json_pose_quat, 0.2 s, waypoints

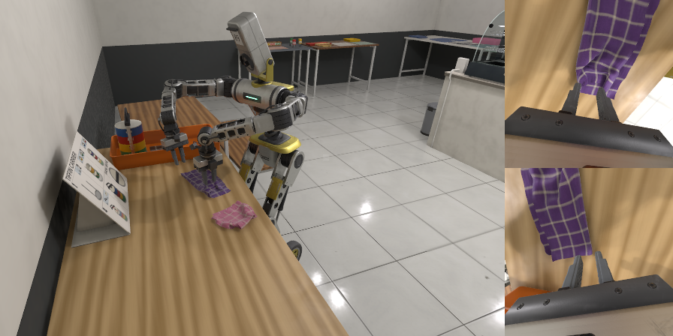R 491 -102 83, -5 16 -99, 99 -13 -7, 24. L 498 117 72, -6 -8 -100, -98 18 4, 30. Base. Camera 1225 1047 760, -64 -60 -48, -68 73 0
{"right": {"position": [0.491, -0.102, 0.083], "rotation": [0.075, -0.750, -0.656, -0.033], "gripper": 0.024}, "left": {"position": [0.498, 0.117, 0.072], "rotation": [0.046, 0.641, -0.766, 0.012], "gripper": 0.030}, "base": [0.000, 0.000, 0.000]}

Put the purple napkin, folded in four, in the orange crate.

{"right": {"position": [0.491, -0.102, 0.082], "rotation": [0.076, -0.750, -0.656, -0.030]}, "left": {"position": [0.472, 0.119, 0.056], "rotation": [0.043, 0.636, -0.770, 0.011], "gripper": 0.031}}
